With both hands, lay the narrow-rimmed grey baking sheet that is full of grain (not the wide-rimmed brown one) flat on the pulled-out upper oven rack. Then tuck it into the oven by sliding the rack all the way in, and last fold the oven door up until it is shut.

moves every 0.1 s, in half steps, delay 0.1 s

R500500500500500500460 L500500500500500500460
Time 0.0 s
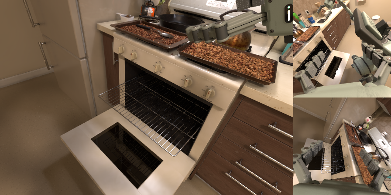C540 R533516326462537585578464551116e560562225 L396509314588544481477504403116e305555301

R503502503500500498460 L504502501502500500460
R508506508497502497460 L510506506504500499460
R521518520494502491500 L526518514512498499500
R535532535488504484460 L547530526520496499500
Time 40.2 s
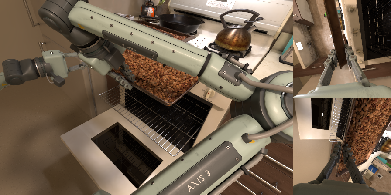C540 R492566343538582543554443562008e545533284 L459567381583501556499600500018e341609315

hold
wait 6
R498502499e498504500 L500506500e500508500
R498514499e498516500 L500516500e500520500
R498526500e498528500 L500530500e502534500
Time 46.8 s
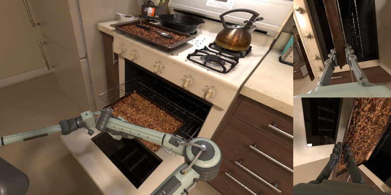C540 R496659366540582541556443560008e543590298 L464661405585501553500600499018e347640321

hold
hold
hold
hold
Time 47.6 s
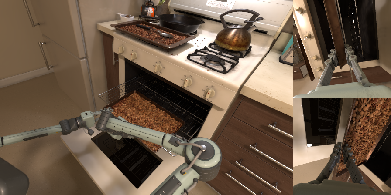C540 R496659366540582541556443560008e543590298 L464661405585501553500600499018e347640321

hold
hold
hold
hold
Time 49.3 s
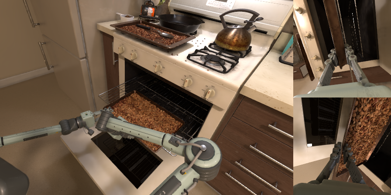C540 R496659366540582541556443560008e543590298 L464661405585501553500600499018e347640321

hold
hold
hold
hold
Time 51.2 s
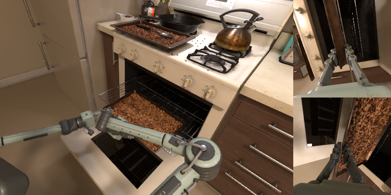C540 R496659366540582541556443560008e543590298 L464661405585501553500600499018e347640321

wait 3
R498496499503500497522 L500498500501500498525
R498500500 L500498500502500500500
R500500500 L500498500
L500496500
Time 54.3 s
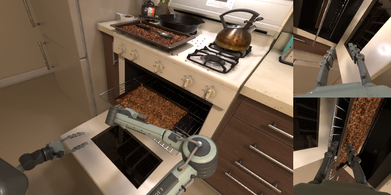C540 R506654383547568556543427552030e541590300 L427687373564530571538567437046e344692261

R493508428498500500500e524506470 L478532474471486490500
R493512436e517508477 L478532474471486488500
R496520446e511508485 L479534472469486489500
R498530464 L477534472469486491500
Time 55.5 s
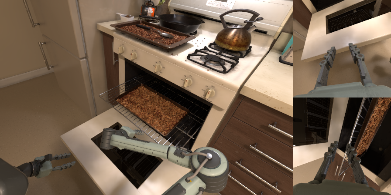C540 R504662365547568556544427553030e547594293 L412708354555561558570505429046e353696241

L494510493491496498500
L497504497e510502498
hold
hold
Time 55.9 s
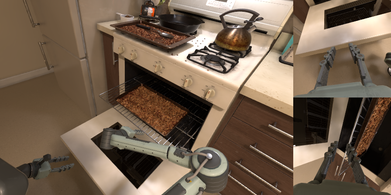C540 R504662365547568556544427553030e547594293 L410710353554563556572500430046e355696240

hold
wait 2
R502504500 L500502502
R502506500
hold
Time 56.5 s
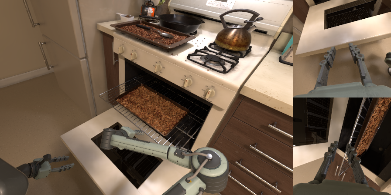C540 R504663365547568556544427553030e547594293 L411710353554563556572500430046e355696240

L500500500
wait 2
R500500502500500500470 L500508500500500500460
R503500503 L502516501500500500460
R508500508 L503534503500500500460
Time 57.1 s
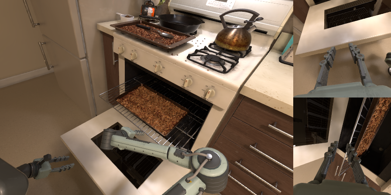C540 R504663365547568556544427553030e547594293 L411712353554563556572500430046e355696240

R511500512 L503550503
R513500513 L505564503500500500463
R516500515 L505570505e489498498
R520500522502498500500 L505568505e475496506
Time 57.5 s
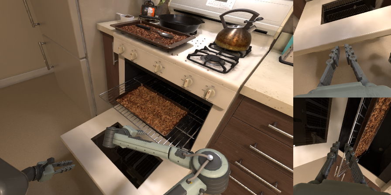C540 R507663368547568556544427553006e548595292 L412724354554563556572500430004e354696239

R525500527502496500500 L501558504
R535500535503494497500 L500538502
R544500547505494497500 L502520501
R552500556505492497500e512518483 L500508502
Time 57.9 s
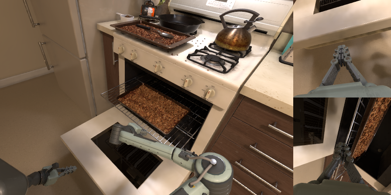C540 R512663373546567558542426553000e549596290 L412734355554563556572500430000e352696240

R560500562503490497500e512520483
R563500566505490497500
R563500566505492497500
R562500564505492497500
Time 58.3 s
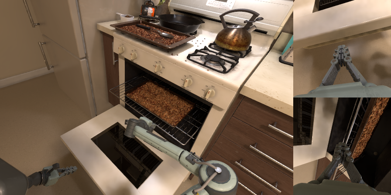C540 R526663388543564564536423553000e552600287 L412735355554563556572500430000e352696240

R562500564505490497500
R562500564505490497500
R560500564505490497500
R560500564505490497500e490500519
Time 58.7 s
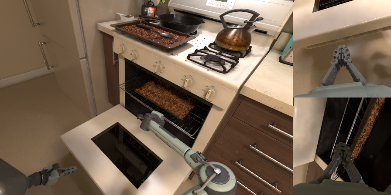C540 R539664403539561569531421553000e551601288 L412735355554563556572500430000e352696240

R557500561505492497500e486496526
R548498548505494497500
R535498537503496497500
R527500527
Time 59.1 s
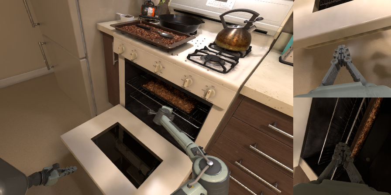C540 R551664415536558573526419552000e549601292 L412735355554563556572500430000e352696240

R519500520
R513508513
R513508513
R511508510
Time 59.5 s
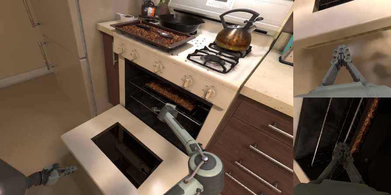C540 R555662419536557574525418551000e547601295 L412735355554563556572500430000e352696240

R507508504
hold
hold
R500508498
R497508495
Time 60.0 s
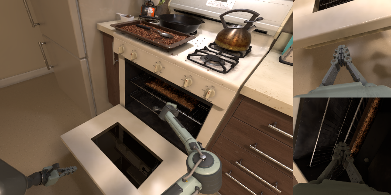C540 R556662420536557574525418551000e547601295 L412735355554563556572500430000e352696240

R486504483498502500500
R470500468496504501500
R455490455497506503500 L502502501
R445490441497508503500 L508504506
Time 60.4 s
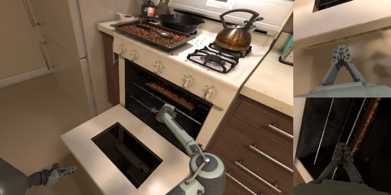C540 R551662415537558572526419552000e548601293 L412735355554563556572500430000e352696240

R435488431497508503500e514486472 L514508515
R429484426495508503500e511488477 L520514522
R429478426495510503500e510492479 L525516527e508500533
R434474427495510503500e505490486 L527514527e495498538
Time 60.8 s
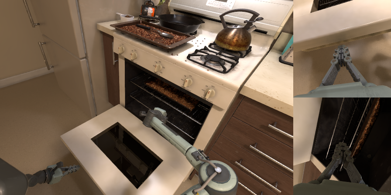C540 R535658398541561568532421552000e552599286 L417738360554563556572500430000e354696245

R442458436496510501500 L520502522e499498529
R451444442498512500500 L511488514
R457428448500512500500 L508472506
R465416455501512498500 L505458503
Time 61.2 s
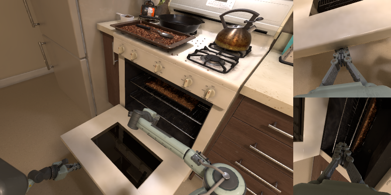C540 R524646385545562564536421550000e553595283 L419737363554564555572500430000e355696250

R470406458501510498500 L508434506
R472404459501510498500 L508418508
R474404461503512495500e487460505 L511404512e482494529
R474404461503512495500e483454508 L514394515503498497500e482492539
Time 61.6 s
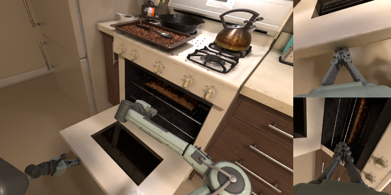C540 R519628377551560562538420546000e552591283 L420725363554564555572500430000e355696251

R475408465503512497500 L517392519
R478418468501510498500 L519392520
R481436474501508498500 L524392523
R487454480501506498500 L527394527
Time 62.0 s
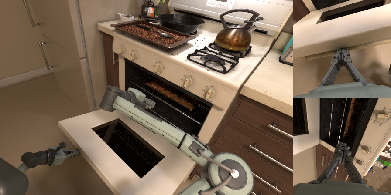C540 R514609370556557559539418542000e549583284 L423703367553564556572500431000e353694260

R493472489 L530396532e536484566
R497486495 L532398533503498497500
L535400537
L538404538
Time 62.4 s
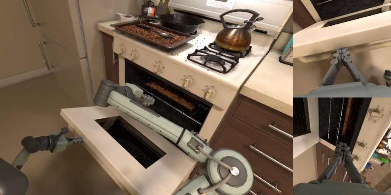C540 R512604368558557559540418541000e547579285 L429682373553563557573500432000e360691274

L540406540
L543408543e520446588
L546412547e503434592
L546416549e505430585
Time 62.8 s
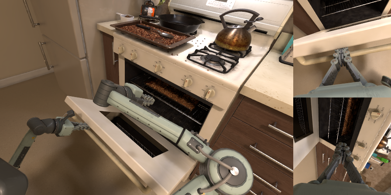C540 R512604368558557559540418540000e547579285 L437663382553563557573500432000e366681292

L549418550e510424580
L552422554503498497500e516422570
L552426556
L554432555e533424552
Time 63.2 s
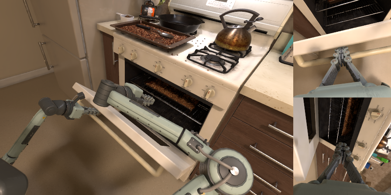C540 R512604368558557559540418540000e547579285 L448647393553563557574500432000e368664310

L554434557e524414552
L554436557e519408547
R500506498 L546440547503498497500e524420533
R494516493 L532448533e516434523
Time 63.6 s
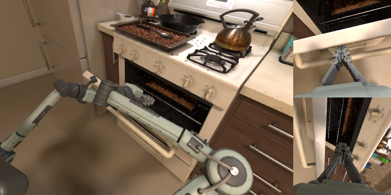C540 R512604368558557559540418540000e547579285 L459634406553563557574500432000e375645321

R489536486 L506450507e490454517
R481556482 L482452484e473480508
R476572477 L470462470
R476580475 L470470470
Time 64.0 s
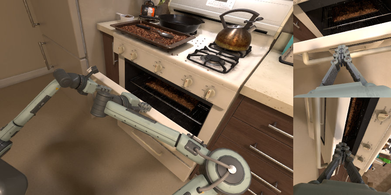C540 R508616364558556559539417540000e547582287 L459622405553561559574500433000e373634325

R475582473e494514518 L477480479
R476580475e490510521 L487490487
R479572478
R486558483
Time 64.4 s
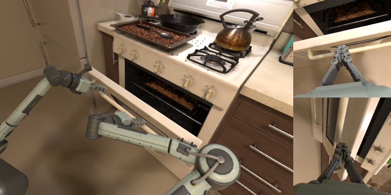C540 R504632359558556559539417540000e546585290 L456618401553561559574500433000e370634325

R497532497
R509506510 L500500500
R520490522
R531480534
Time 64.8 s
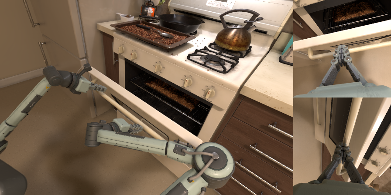C540 R504636359558556559539417540000e546587292 L455618401553561559574500433000e370634325

R539472544
R547468553
R552468558499502502500
R555468559
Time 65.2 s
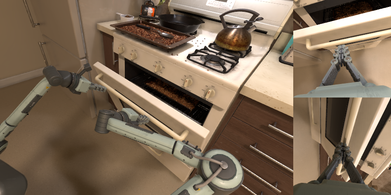C540 R512628368558557558540418541000e549587287 L455618401553561559574500433000e370634325

R555472561499502502500
R555474561e499492496
R552478558498502500500
R549482552
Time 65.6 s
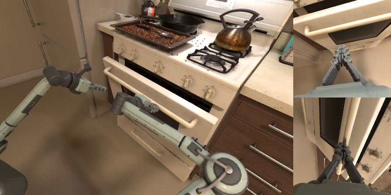C540 R523622380558558557542419541000e549586286 L456618401553561559574500433000e370634325

R541488546499500502500
R535492537
R527496529
R521496522
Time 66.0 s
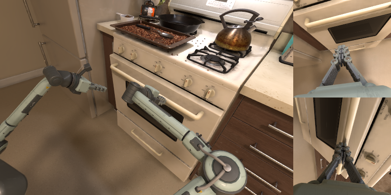C540 R530619387557559556543420541000e549586287 L456618401553561559574500433000e370634325

R519496518
R514494515500500500500
R511494514
R511496512
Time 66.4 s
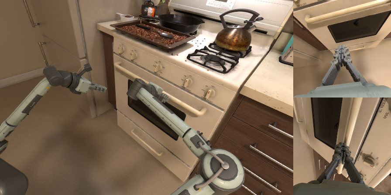C540 R533619391557560556543420542000e548586288 L456618401553562558574500433000e370634325

R508498508
R505498505500500500500
hold
hold
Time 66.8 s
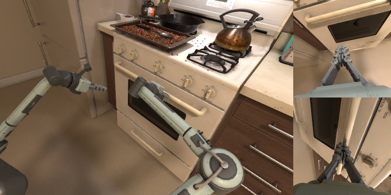C540 R534618392557560556543420542000e548586288 L456618401553561559574500433000e370634325

R500494500500502500540 L500500500500500500540
R492488494500502500540 L500500500500500500540
R476474477500500500540 L500500500500500500540
R460458462502500500540 L500500500500500500540
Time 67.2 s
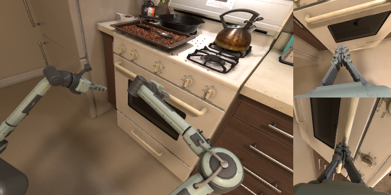C540 R532615390557560555543420542003e548585288 L456618401553562558574500433000e370634325

R450446452500500500540 L500500500500500500540
R445444449500500500540e490468494 L500500500500500500540
R447446451500500500533 L500500500500500500532
R455452455
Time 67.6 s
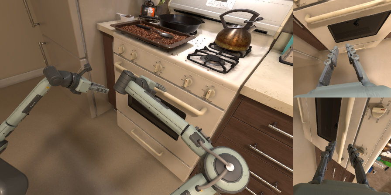C540 R521603379557560556543420541056e546579286 L456618401553562558574500433041e370634325

R470468470
R482482484
hold
R498498499
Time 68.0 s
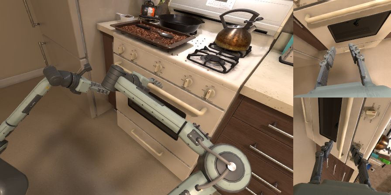C540 R516599375557560556543420542060e545577286 L456618401553562558574500433046e370634325

hold
hold
hold
hold
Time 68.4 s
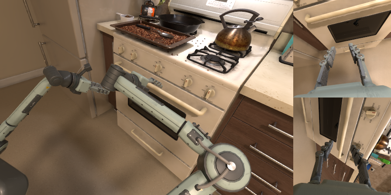C540 R516599375557560556543420542060e545577286 L456618401553562558574500433046e370634325

hold
hold
hold
hold
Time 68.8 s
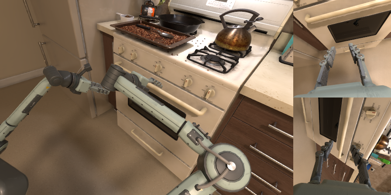C540 R516599375557560556543420542060e545577286 L456618401553562558574500433046e370634325

done
